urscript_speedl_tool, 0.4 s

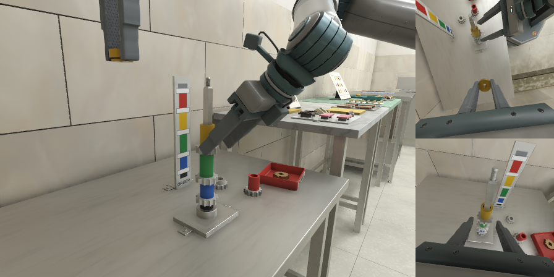R 24 133 509, -53 71 47, 67 0 74, 66. L -124 -36 377, 0 100 0, 73 0 -68, 33. Base. Camera 318, 0 23 97, 100 -1 0

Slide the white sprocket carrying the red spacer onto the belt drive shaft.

speedl(in_tool([-0.055, 0.124, 0.016, 0.00, 0.00, 0.00]), a=5) # right
rq_move(123) # right
speedl(in_tool([0.000, 0.001, -0.001, 0.00, 0.00, 0.00]), a=5) # left
rq_move(253) # left
set_base([0.000, 0.000, 0.000])
